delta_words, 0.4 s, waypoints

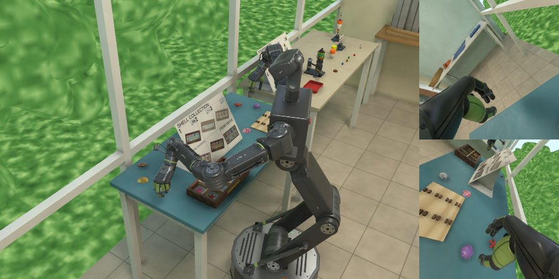R 296 1270 2355, 1 100 0, -76 1 -65, 49, tips 15 14 125, 23 78 125, 6 79 125, -10 41 66, -21 39 60. L -207 1295 1427, 8 99 -12, 56 6 83, 13, tips 15 -33 125, 24 -61 126, 6 -61 126, -10 -41 66, -22 -39 59. Base. Camera 1398, 0 57 82, 100 0 0

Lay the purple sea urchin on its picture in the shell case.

R right 5 down 5 away 5 tipaway 0 close 1t501501500i500500500r500500500l500500500 L right 3 up 4 away 7 tipleft 1t500501500i500500500m500499500r500500500l500500500
